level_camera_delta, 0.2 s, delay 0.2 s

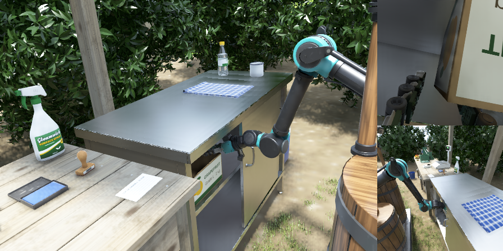R 38 646 1286, -76 42 50, -55 0 -84, 44. Camera 1326, -3 36 93, 100 9 0

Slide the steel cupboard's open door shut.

R566460459498500497500
